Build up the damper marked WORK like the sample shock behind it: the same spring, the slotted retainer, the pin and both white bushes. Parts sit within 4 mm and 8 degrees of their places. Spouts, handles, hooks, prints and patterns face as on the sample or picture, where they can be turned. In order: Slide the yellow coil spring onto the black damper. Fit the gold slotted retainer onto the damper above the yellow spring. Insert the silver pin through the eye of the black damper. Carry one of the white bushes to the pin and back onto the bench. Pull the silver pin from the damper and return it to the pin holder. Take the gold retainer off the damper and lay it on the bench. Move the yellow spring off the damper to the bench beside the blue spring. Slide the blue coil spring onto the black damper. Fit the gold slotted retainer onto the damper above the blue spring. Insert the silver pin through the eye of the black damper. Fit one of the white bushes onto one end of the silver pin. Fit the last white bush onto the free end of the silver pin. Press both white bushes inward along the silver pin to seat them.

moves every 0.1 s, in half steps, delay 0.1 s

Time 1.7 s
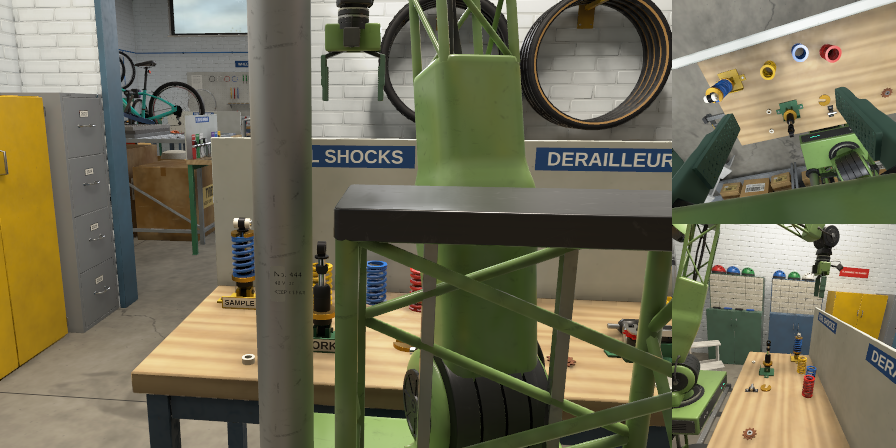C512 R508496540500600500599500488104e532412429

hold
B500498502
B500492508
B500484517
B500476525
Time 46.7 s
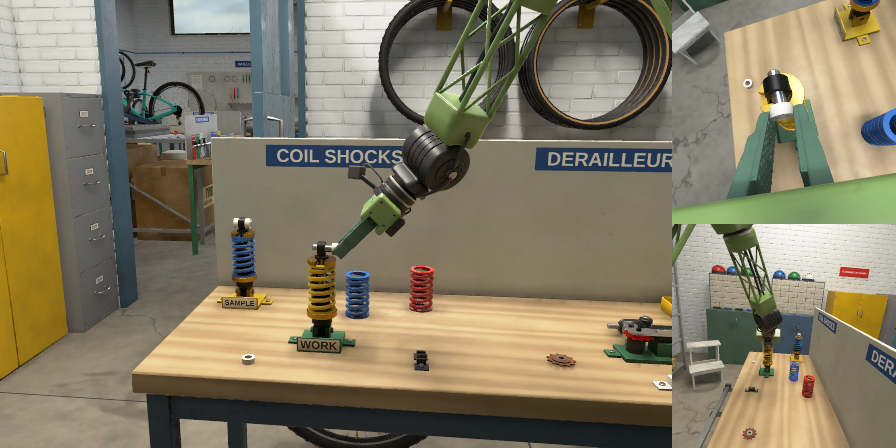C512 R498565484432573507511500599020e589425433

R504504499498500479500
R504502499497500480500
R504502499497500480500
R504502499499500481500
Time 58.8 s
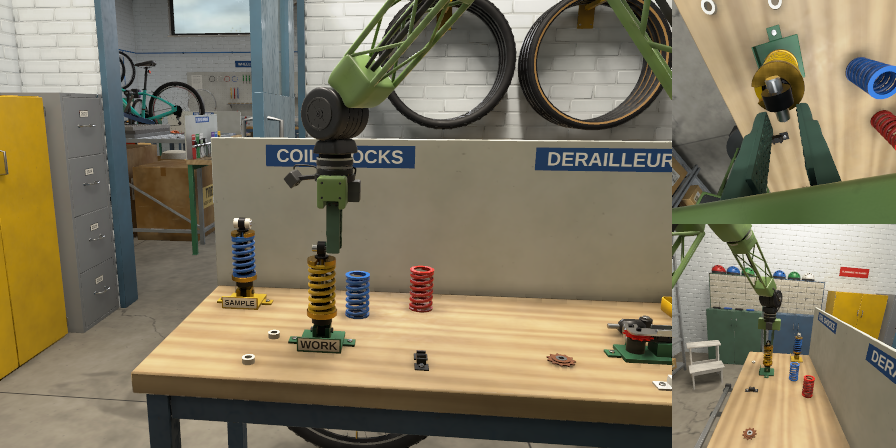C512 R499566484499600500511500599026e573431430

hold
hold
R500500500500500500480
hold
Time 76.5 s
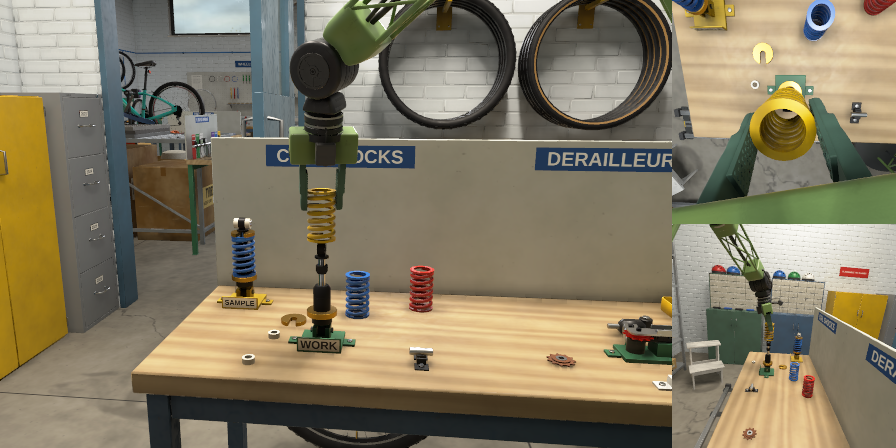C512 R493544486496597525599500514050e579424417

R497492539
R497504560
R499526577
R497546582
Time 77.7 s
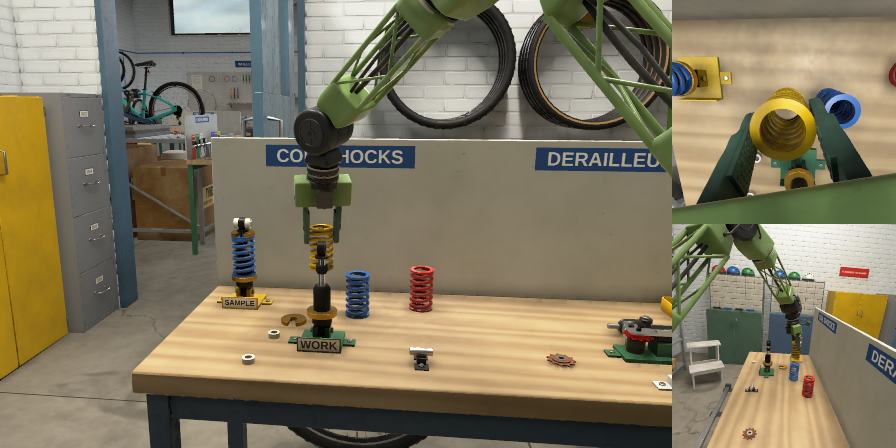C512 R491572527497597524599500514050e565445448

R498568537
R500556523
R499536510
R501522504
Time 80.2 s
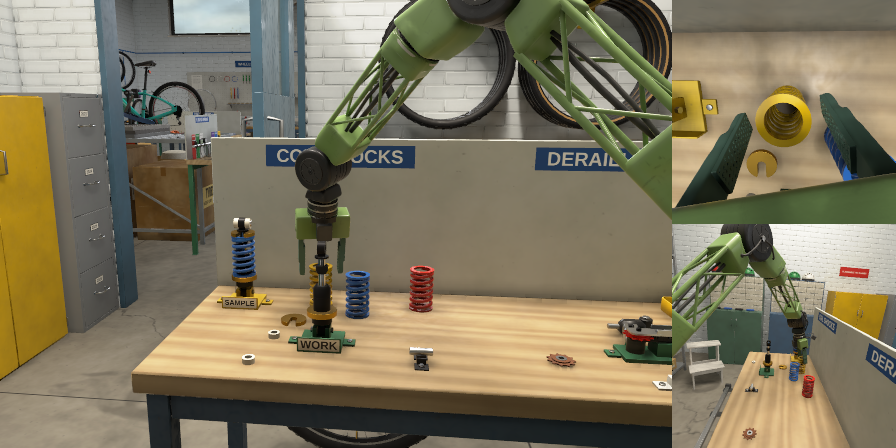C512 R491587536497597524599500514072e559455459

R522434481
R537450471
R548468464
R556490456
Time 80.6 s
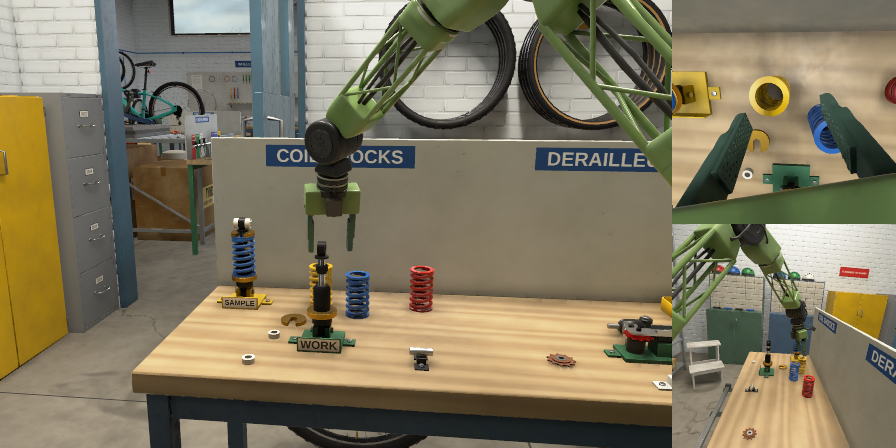C512 R498574531497597524599500514072e566446452

R559508453500500500500
R551524460
R537530473
R518528487
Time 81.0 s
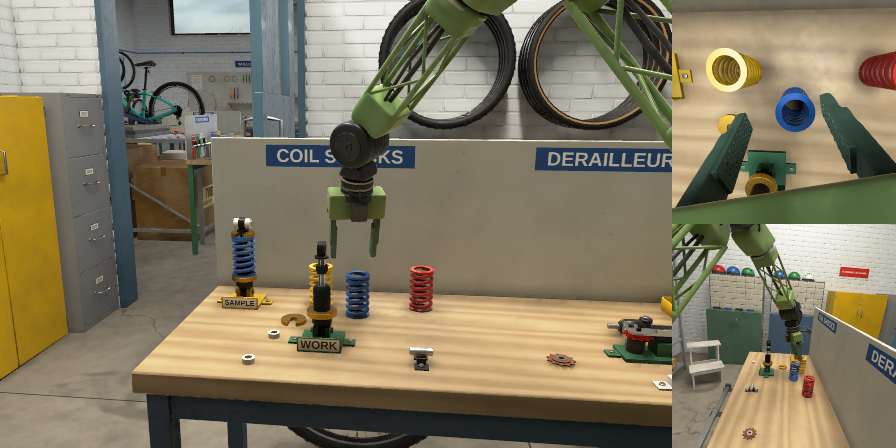C512 R509577522496597525599500514072e573439447

R508520494500500500500
hold
R500504500
hold
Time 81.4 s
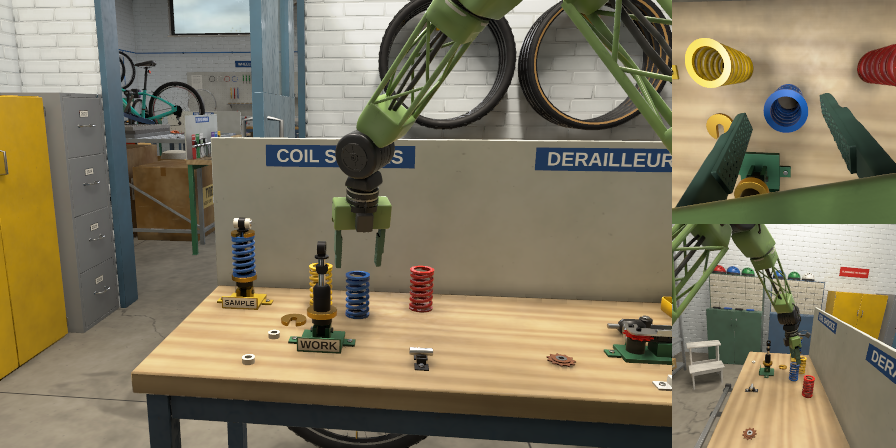C512 R511580521496597525599500514072e573439447

hold
R500510500
R500522500
R499538502
R500546500
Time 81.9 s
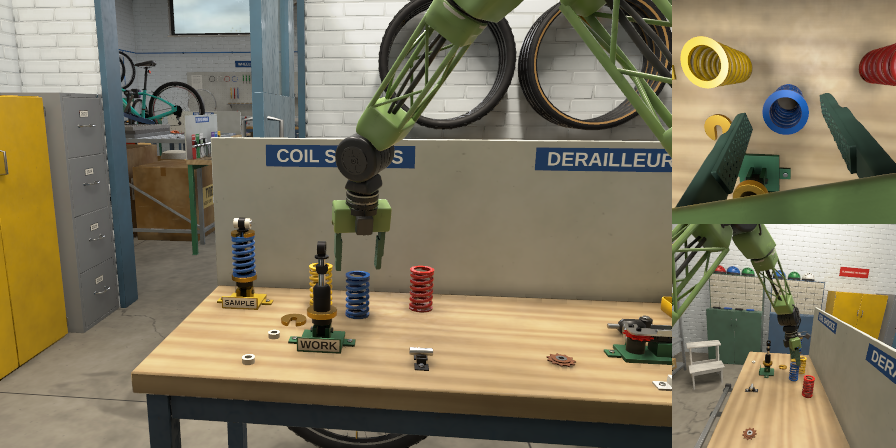C512 R511583521496597524599500514072e572440448

R500544500
R500536500
R500526500
R500518500
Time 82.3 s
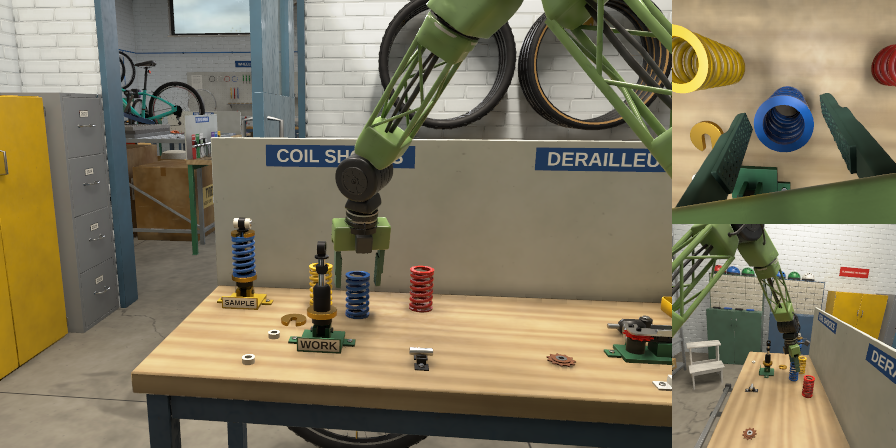C512 R511592521496597524599500514072e568444452

hold
hold
R500500500501500498471
hold
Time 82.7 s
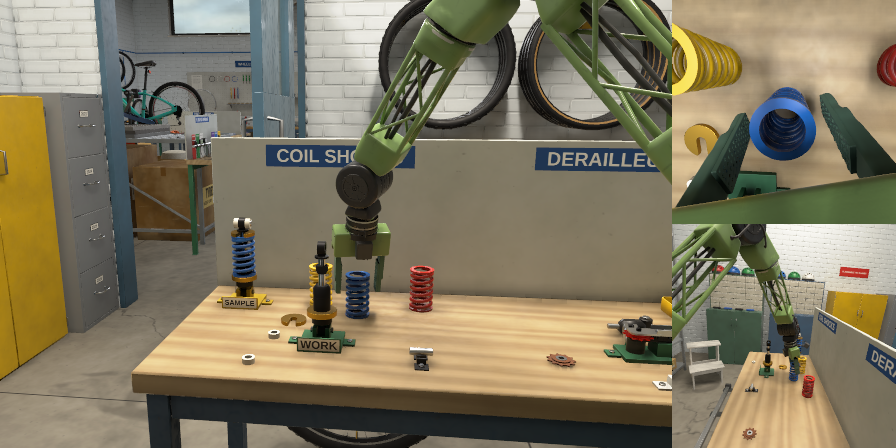C512 R511594521496597524599500514072e567445453

hold
hold
hold
hold
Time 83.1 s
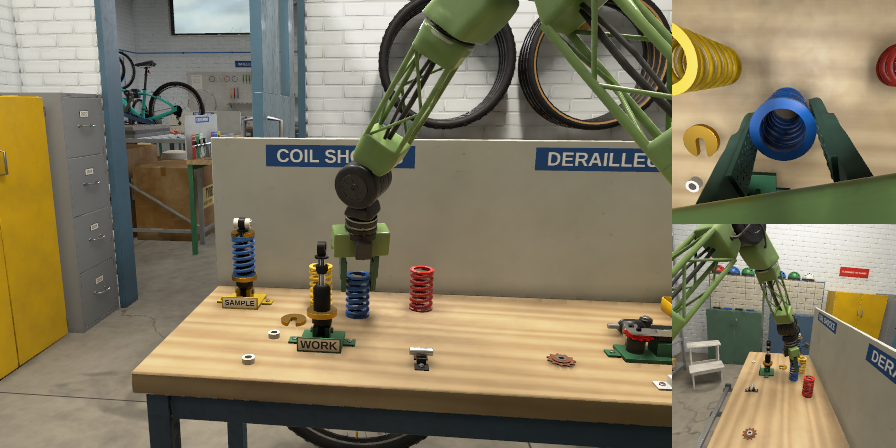C512 R511594521497597525599499514051e567445453

R500498500
R500488500500500500490
R499474498
R496450491
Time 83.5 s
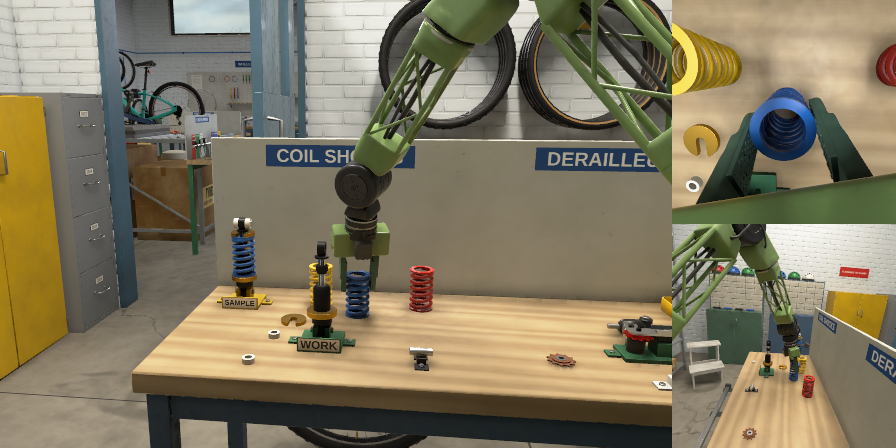C512 R511594521497597525599499514050e567445452

R490428483
R485412471
R481408463
R477410456
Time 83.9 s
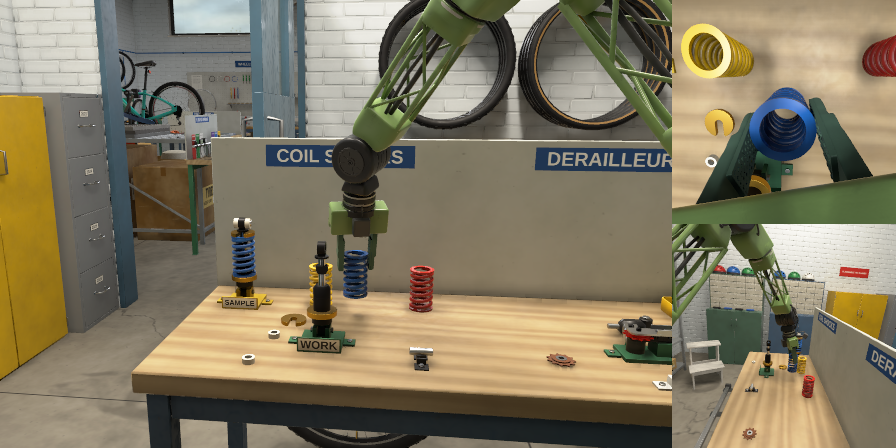C512 R509580517497597525599500514050e572438445

R476412454
R475414451
R476414447
R472418444
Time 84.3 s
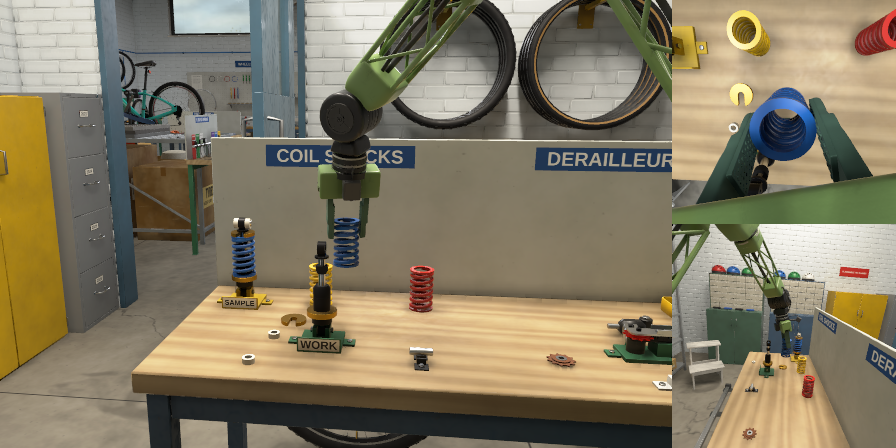C512 R504561507497597525599499514050e577430433

R470424444
R470436446
R473452449
R476474454
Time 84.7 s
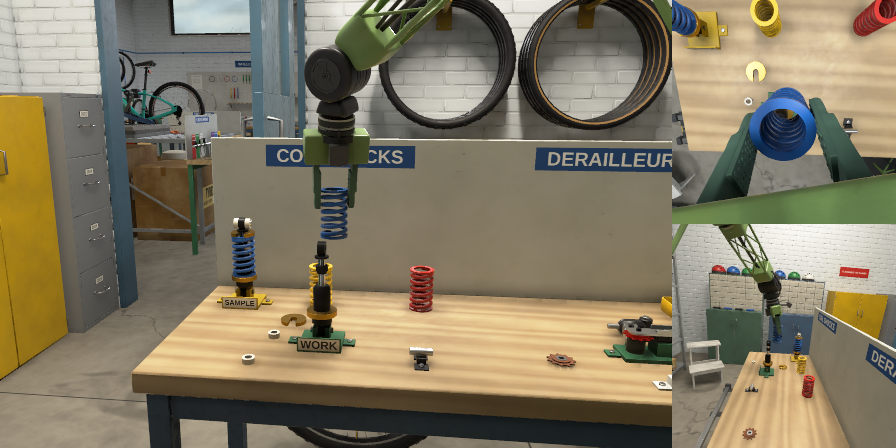C512 R498544495497597525599499514050e581424422

R482492462
R486506475
R494510486
hold
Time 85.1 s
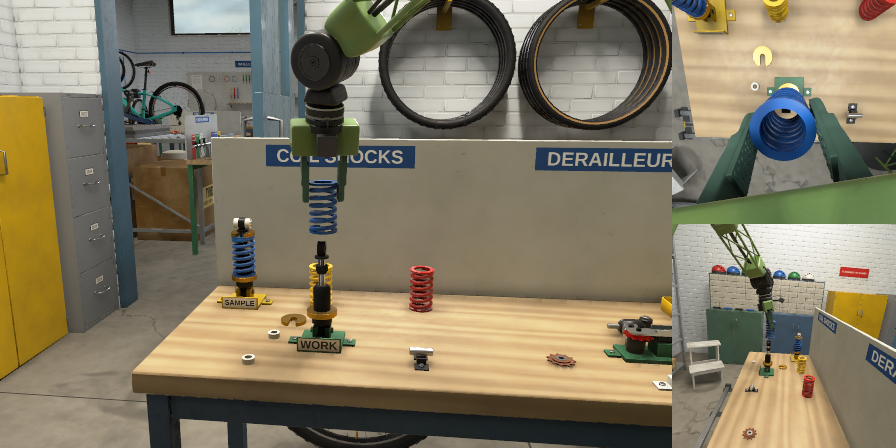C512 R493542487497597525599499514050e580423417

R499500498
hold
hold
R500508500
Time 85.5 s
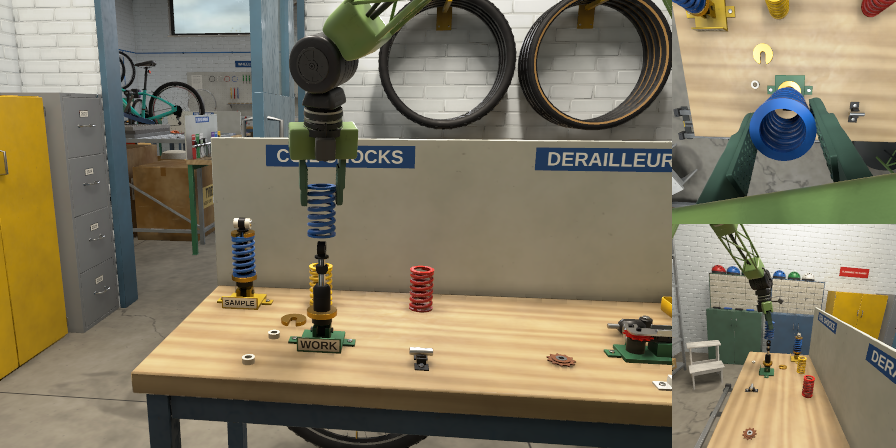C512 R493543486497597525599499514050e580424417

R500520500
R500534500
R500544500
R500556500
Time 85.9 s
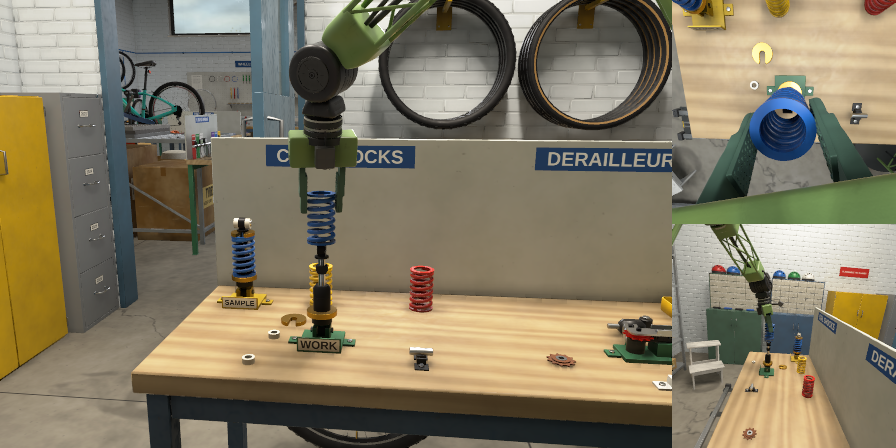C512 R493547486497597525599500514050e578425418

R500562500
R501564498
R501566498
R500564500
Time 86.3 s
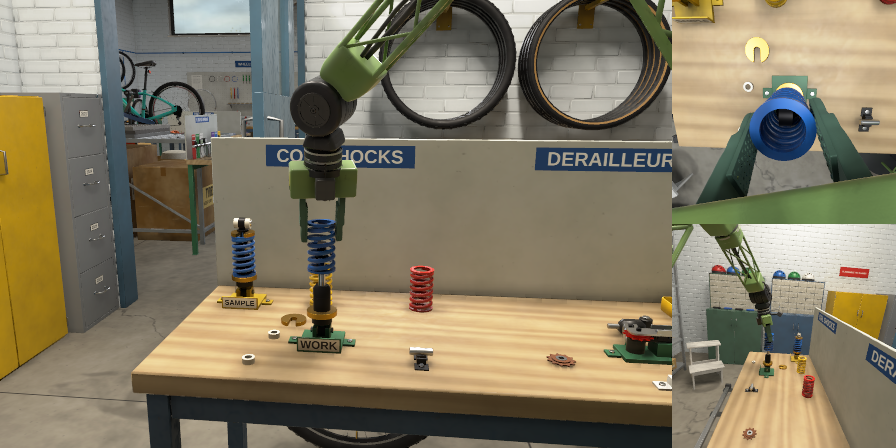C512 R493561486497597525599499514050e572429422

R500562500
R500546500
R501532498
R502522499
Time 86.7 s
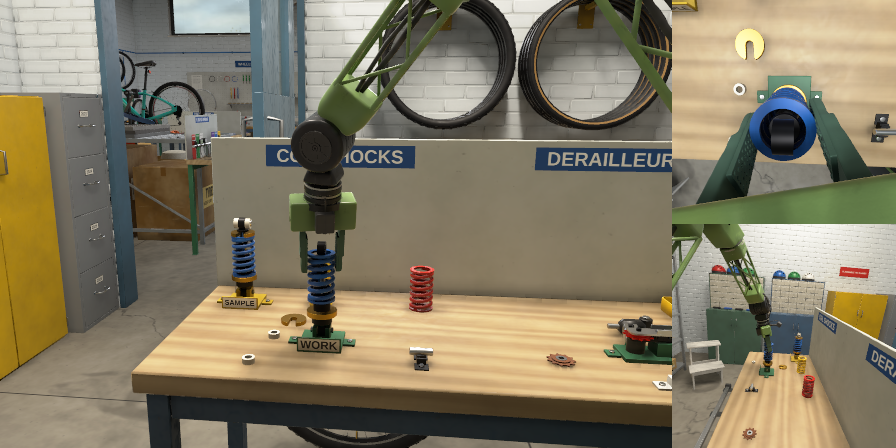C512 R493574486497597525599499514050e566433426

R500514500
R500506500
R500504500500500500521
hold
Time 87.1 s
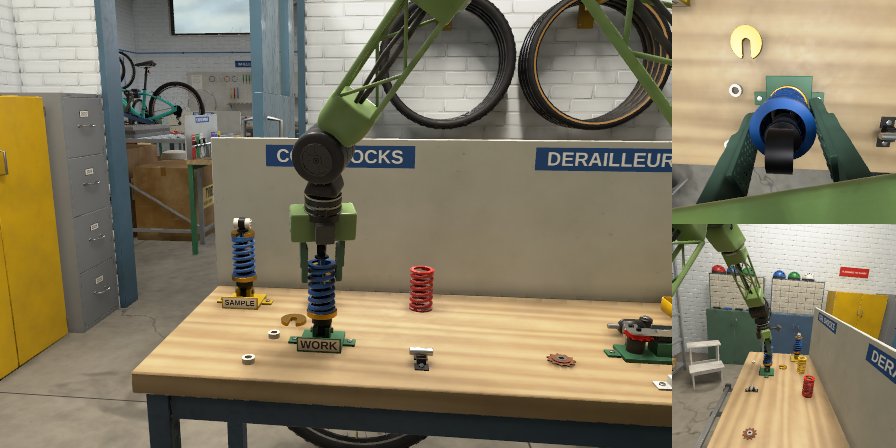C512 R493578486497597525599500514050e564435427

hold
hold
R500498500
R499488504
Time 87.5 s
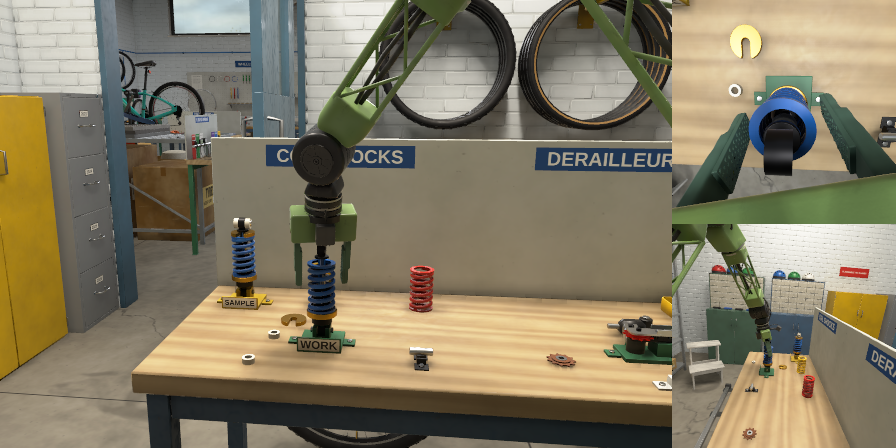C512 R493578486497597525599500514071e564435427

R499472512
R498446522498502501500
R495424532496504501500
R492408535494504500500
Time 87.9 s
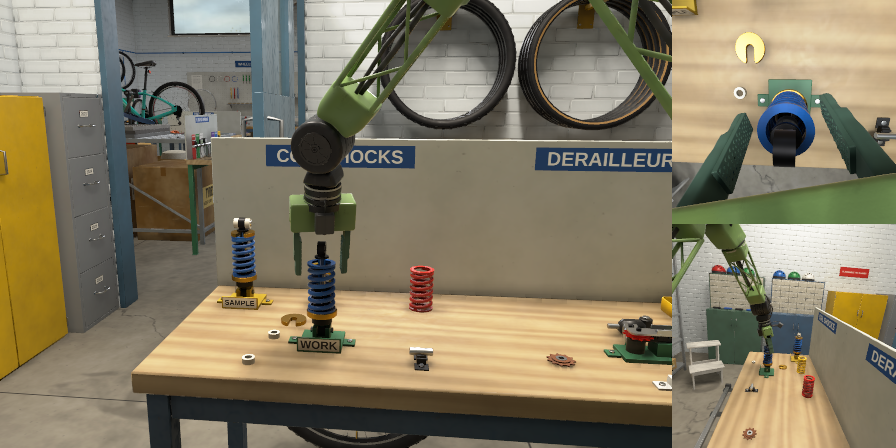C512 R492572488497597524599500514071e567433427

R487402538494504500500
R484398535494506498500
R480396532494506498500
R474400532496506501500
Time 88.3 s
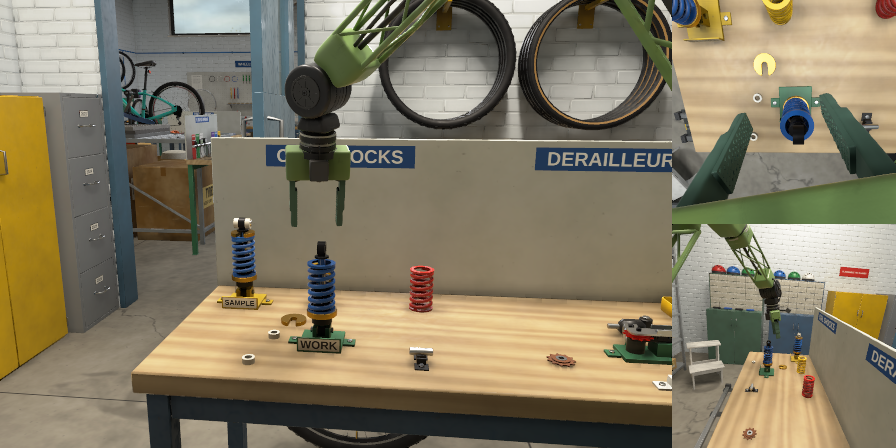C512 R490551496498598520599500510071e573430427

R469404529496506501500
R463420521496504499500
R462440516496504499500
R463462512
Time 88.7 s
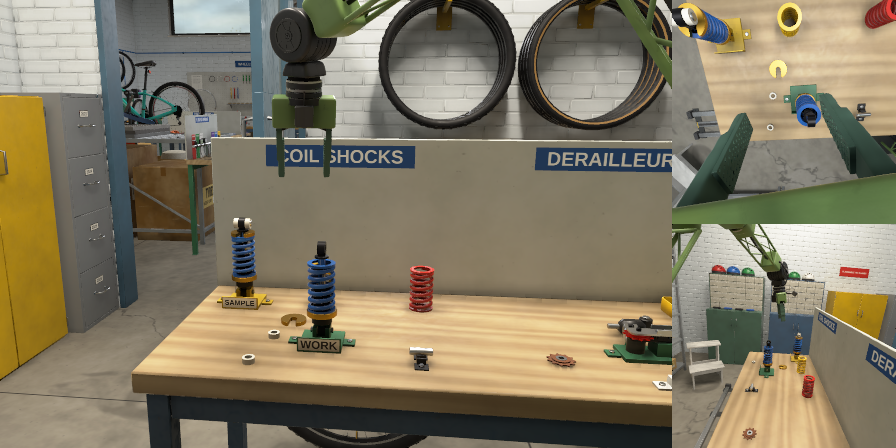C512 R483530502498599516600501506071e573430428

R464486510498502501500
R466520509496502501500
R474552511496504499489
R485582510496504499500
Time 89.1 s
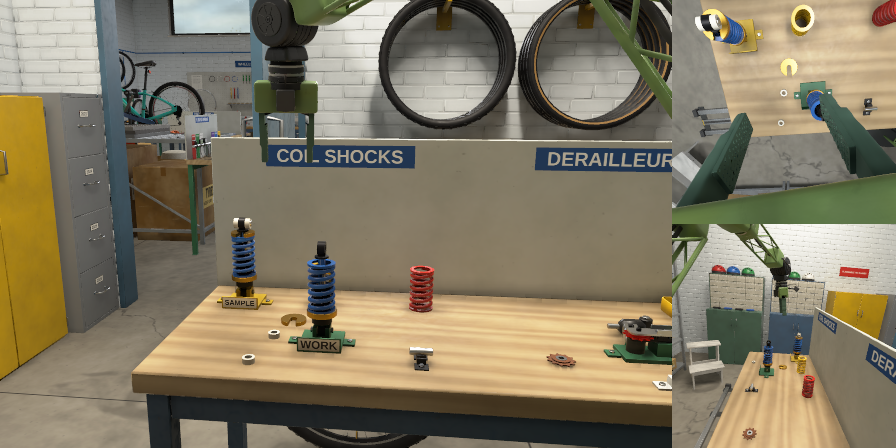C512 R476526504499599513600501504071e568434431

R493602509496506501500
R502610509496506501500
R504610507494506500500
R509608507494506500500
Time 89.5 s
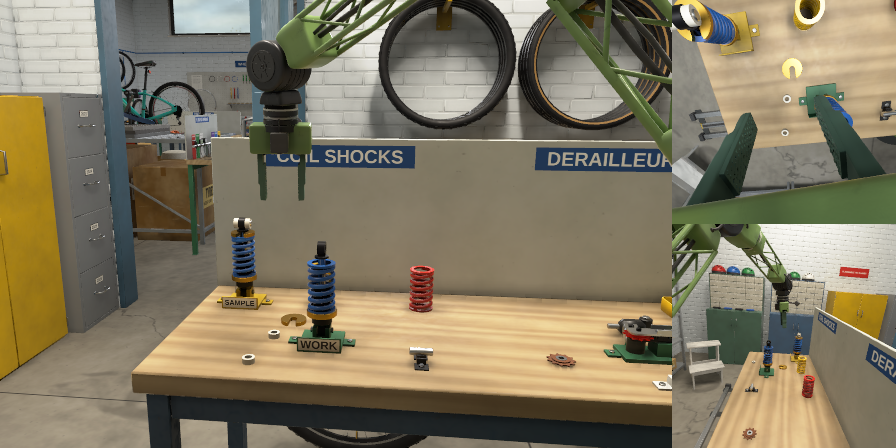C512 R474547506500599510600500500060e561441437

R510610509494506500500
R512610508494504500500
R512610508494504500500
R509606505496506501500
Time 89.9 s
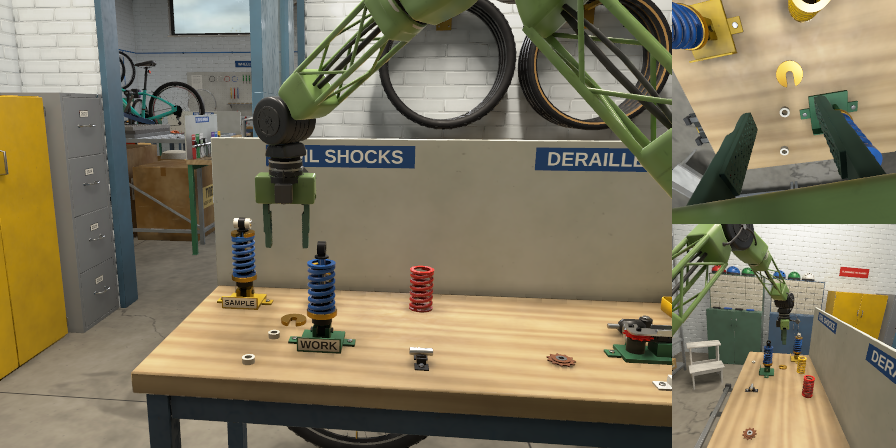C512 R476571508500600505600500496060e555449445

R507602504496506501500
R506588502496504501500
R504570501496504499500
R502544501
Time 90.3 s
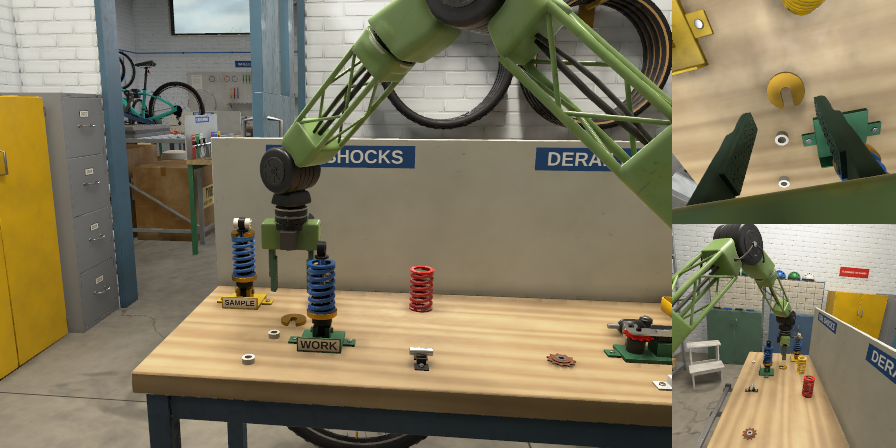C512 R478593509500600501600500492060e549458452

R502528501498502499500
R502512501
hold
hold
